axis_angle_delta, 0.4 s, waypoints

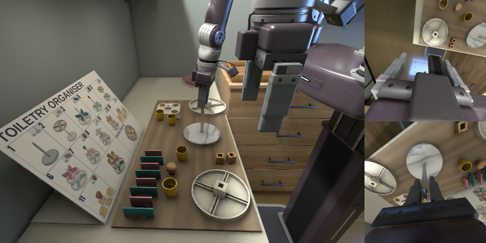R 393 -74 159, 8 -3 -100, 30 96 0, 24. L 325 258 310, 0 0 -100, 0 -100 0, 94. Base. Camera 437 529 449, 5 -85 -52, -100 -4 -2

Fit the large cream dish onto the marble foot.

right position: -1.0 -0.5 9.7; rotation: 0.13 0.32 0.94 5.2
left position: -0.1 0.0 0.0; rotation: 0.26 -0.96 0.08 0.1
base: 0.0 0.0 0.0
